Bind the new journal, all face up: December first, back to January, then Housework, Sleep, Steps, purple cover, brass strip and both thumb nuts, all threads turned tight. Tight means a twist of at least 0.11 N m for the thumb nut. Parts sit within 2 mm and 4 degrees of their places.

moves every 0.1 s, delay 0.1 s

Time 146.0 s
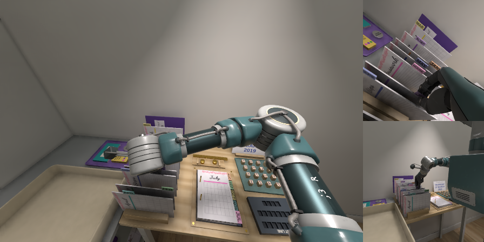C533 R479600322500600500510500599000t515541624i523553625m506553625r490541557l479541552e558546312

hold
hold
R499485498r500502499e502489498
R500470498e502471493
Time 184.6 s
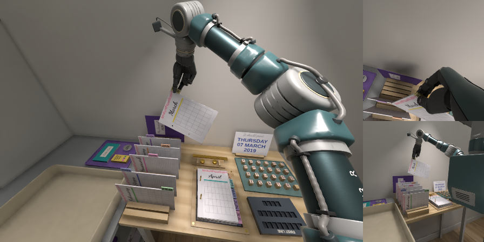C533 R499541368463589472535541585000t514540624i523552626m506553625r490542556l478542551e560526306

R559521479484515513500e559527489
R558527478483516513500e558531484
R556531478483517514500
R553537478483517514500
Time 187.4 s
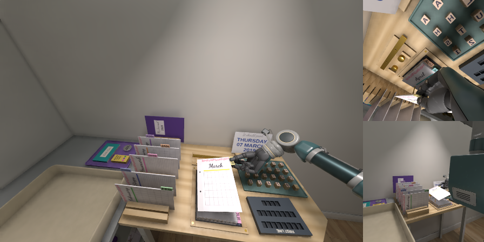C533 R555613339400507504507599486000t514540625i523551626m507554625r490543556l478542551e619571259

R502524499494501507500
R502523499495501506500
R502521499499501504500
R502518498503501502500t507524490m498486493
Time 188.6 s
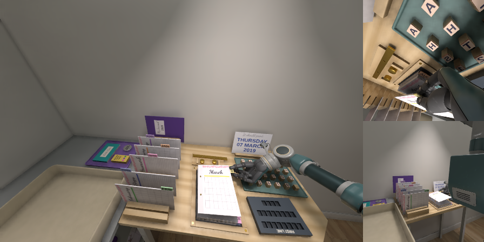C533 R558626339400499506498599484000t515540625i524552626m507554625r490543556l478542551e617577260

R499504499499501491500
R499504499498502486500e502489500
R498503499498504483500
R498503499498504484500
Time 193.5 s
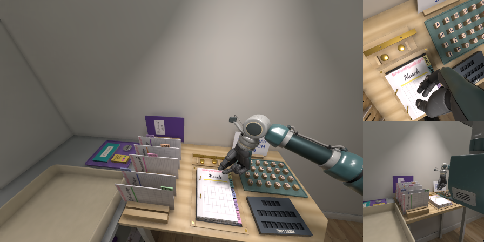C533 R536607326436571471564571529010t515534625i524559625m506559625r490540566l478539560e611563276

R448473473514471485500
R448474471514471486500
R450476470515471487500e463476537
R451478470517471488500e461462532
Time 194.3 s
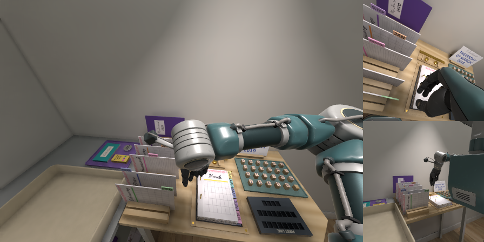C533 R501592305492599485528517594010t515534625i524559625m506559625r490540566l478539560e579537303

R479500491514484495500e472476505
R485502495510488496500e480487504
R492502498506493498500
hold
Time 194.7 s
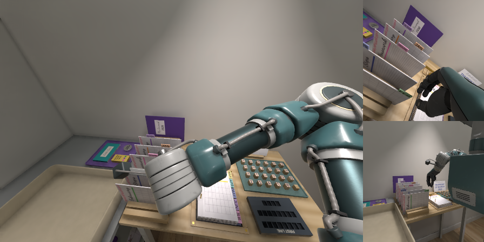C533 R495593303500600500510500599010t515534625i524559625m506559625r490540566l478539560e569530305

R499500499500500500500
hold
R497500499
R490505500
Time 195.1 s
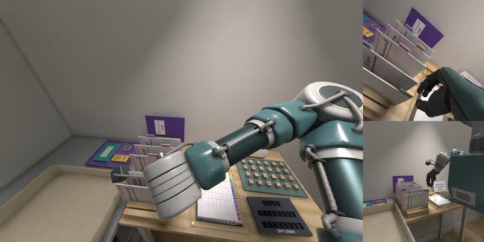C533 R494593303500600500510500599010t515534625i524559625m506559625r490540566l478539560e569530305

R482510501
R481515501
R486517501
R493517500
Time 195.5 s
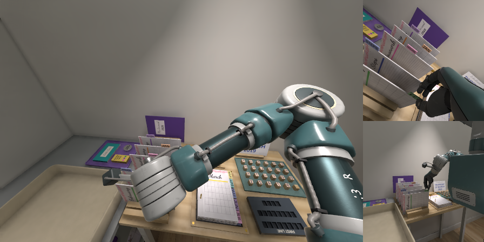C533 R488599304500600500511500599010t515534625i524559625m506559625r490540566l478539560e561533309

R498513499
R499508499
hold
hold
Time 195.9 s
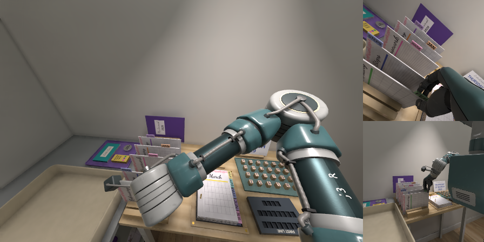C533 R487603304500600500511500599010t515534625i524559625m506559625r490540566l478539560e559536310

R499500499t500504500i500497500m500497500
Rt500506500i500495500m500495500
Rt500506500i500495500m500495500
Rt500506500i500494500m500495500
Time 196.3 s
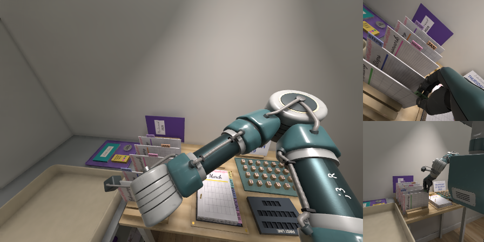C533 R487603304500600500511500599002t515539625i524555626m506555626r490540566l478539560e559536310

Rt500505498i499498499m500498499
Rt501514494i498494497m499495497r500501498l500500498
Rt502522490i497491495m499492494r500500497l501500497
Rt503523490i498489495m499490494r500500497
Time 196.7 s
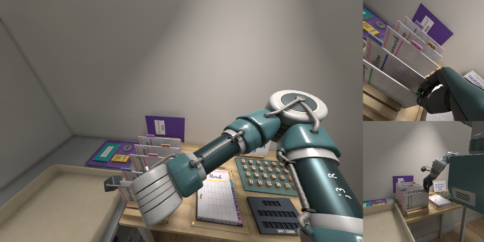C533 R488603304500600500511500599000t515541624i523554625m506554625r490540563l479539557e560536310

Rr500500497l501501497
Rr500500497
Rr500500497l500500498
Rr500500497l500500498
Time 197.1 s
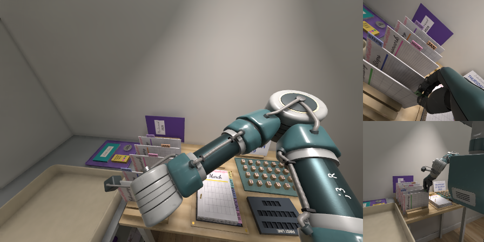C533 R488603304500600500511500599000t515541624i524554625m506554624r490540560l479540555e559536310

R499500499
Rr500501498l500501498
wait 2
R499486498m500491496r499501499l500501499
R500471498
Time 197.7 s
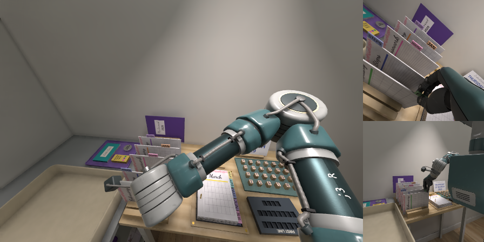C533 R488601304500600500511500599000t515541624i524554625m506554624r490541557l478541552e560535309

R504456498e516475487
R510448498r500501499e523462477
R516442497e530458469
R520441496e534469468
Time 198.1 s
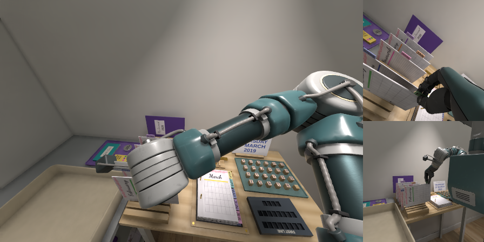C533 R492580304500600500511500599000t515541624i524554625m507554625r490542556l478542552e568521300

R522442496e535481471
R523447497498501503500e534495477
R522466498493506513500e542515483
R524488499487510522500
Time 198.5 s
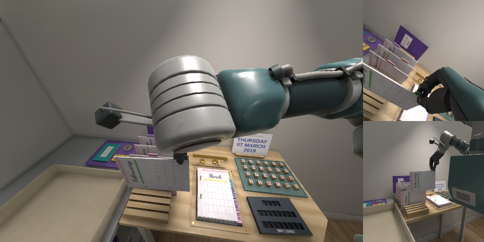C533 R501560303492600496514505599000t515541624i524554625m507554625r490542556l478542551e584518291

R530505498484513526500
R537513497483514527500
R544518495482516526500
R548521495481516525500
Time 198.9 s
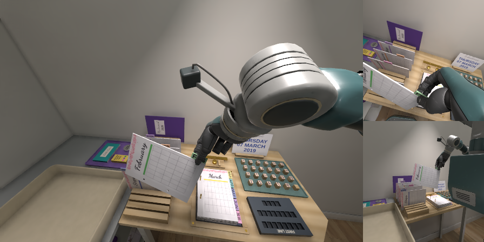C533 R515563301453585479526537589000t516541624i525554625m507554625r490542556l478542551e609539275

R552523495481517523500
R553524496481518522500
R552525496480520521500
R550528496480521520500
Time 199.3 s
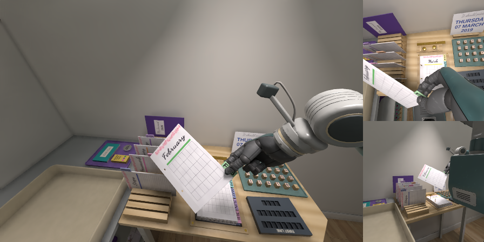C533 R535572299422557475529569567000t516541624i525554625m507553624r490542556l478542551e624556242

R544533496481522519500
R536540496482522518500e498508440
R525548495483523517500e495504451
R515554495484524516500e494500461
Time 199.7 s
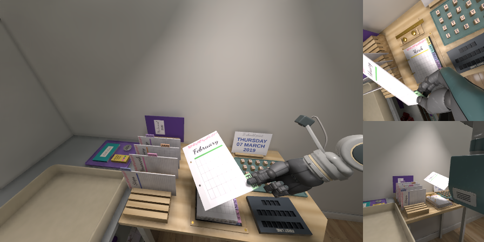C533 R551590299403524496522592532000t516541624i525554625m507553624r490542556l478542551e623559217

R505553495486523513500e495497473
R499548495489520510500e496497485
R495538497492515507500
R494527498495511505500
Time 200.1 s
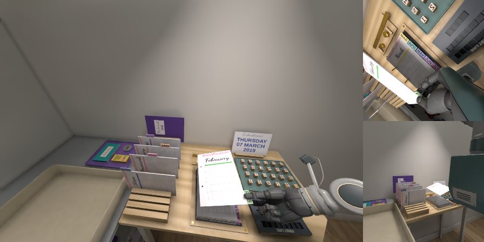C533 R551609298402511519514598512000t516541624i525554625m507553624r490542556l478542551e622559209

R495514499497506503500
hold
R499500500
R499499500501500499500
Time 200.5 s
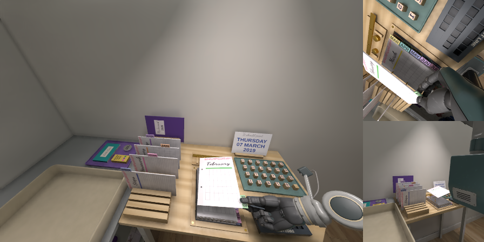C533 R550611298403510522512599510000t516541624i525554625m507553624r490542556l478542551e622558210

hold
R499499499i496488495m499493497r500501499l500500499
R499501499
R499510499500499503500
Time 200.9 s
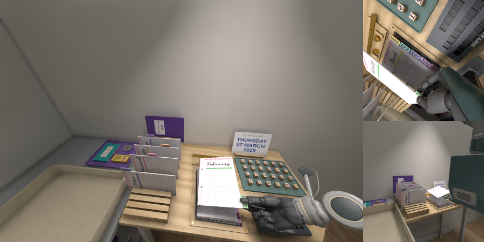C533 R550611298403510522513599511000t516541624i523555625m507553624r490543556l478542551e622558209

R499519500501497506500
R500524500501496507500
R500523499500496507500
R501521499499497505500
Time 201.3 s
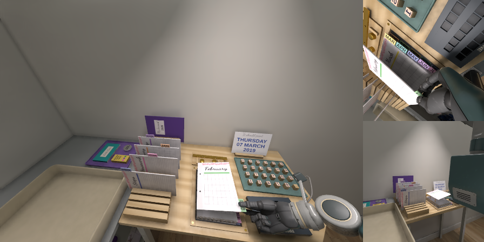C533 R550620298402501518503599511000t516541624i523555625m507552624r490543555l478542551e623560215

R501517499498498503500
R502511499
R502506499
R502503499
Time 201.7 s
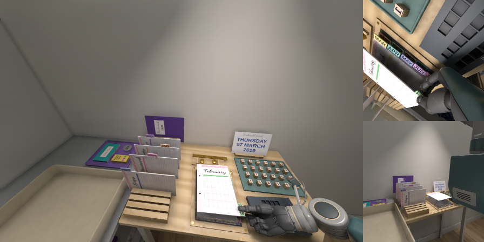C533 R552625298401498516499600509000t516541624i523555625m507553625r490543555l478542551e623560218

R501502499
R500501499
Rt501522491
hold
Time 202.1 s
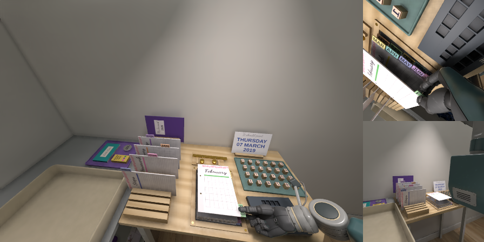C533 R552626298401498516500600510000t516541624i523555625m507553625r490543555l478542551e623560219

hold
R498498499500500498500
R497496500501501495500
R496494500503501494500
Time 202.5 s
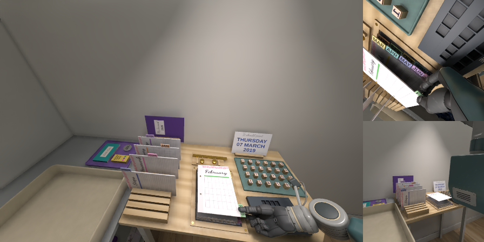C533 R552625298401501516503599510000t516541624i523555625m507553625r490543555l478542551e623560218

R495494500503501495500
R497497500
R500500499
R501501499
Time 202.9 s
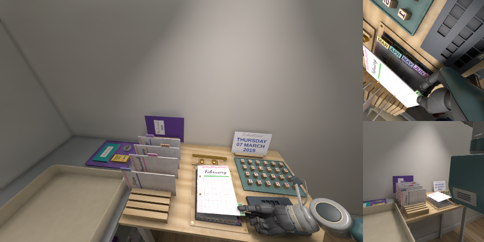C533 R551624298402505517507599512000t516541624i523555625m507553625r490543555l478542551e623559216

R501501499
hold
R500500499
hold
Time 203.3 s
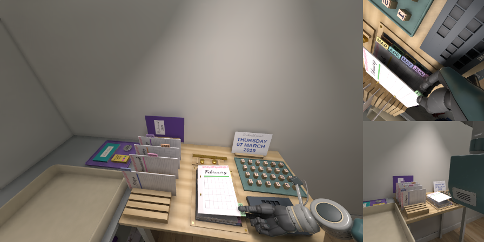C533 R552625298402505517507599512000t516541624i523555625m507553625r490543555l478542551e623559216

hold
R499502499500500497500t500521490
R499505499500500495500
R498506499499502492500
R498505499498504488500
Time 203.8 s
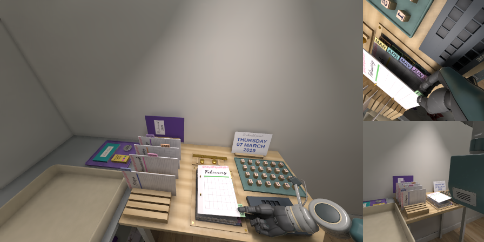C533 R552627298403514519516598511000t515541624i523555625m507553625r490543555l478542551e623559217

R497503498497504483500
R497502499497504480500e501499502
R498500500498503486500
hold
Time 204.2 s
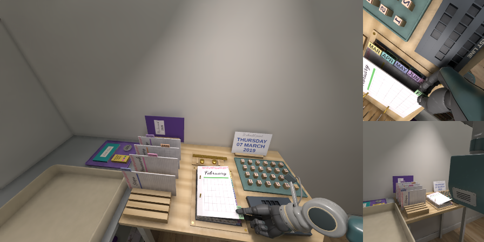C533 R552629298409535522538592506000t515542624i523555626m507554625r490543555l478542551e624558218

R500500500
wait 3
Rt500510496i499493497m499496498
Rt500499500i500499500m500499500
Ri500501500m500501500
Rt500499500i500502500m500502500
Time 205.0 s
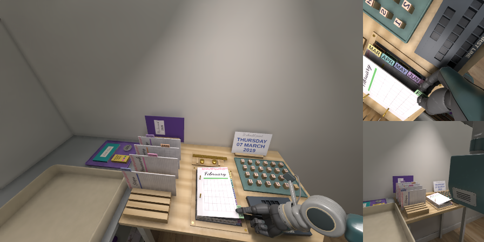C533 R552629298409535522537593506001t515540624i523556626m507554625r490543555l478542551e623558218

Rt500499500i500502500m500503500
Rt500498500i500503500m500503500
Rt500494500i500505500m500505500r500499504l501499503
Ri500503499l500499503
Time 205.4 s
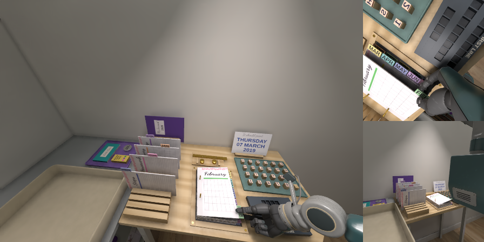C533 R552629298409535522537593506010t515536624i523561626m507560625r490542558l478541552e623558218

Rr500498507l501498506
Rt500498501m499501500r500499504l500499503
R498500500500498496500t500499500i501500500r500500503
R498500500499496490500t500499500r500500502l500500502
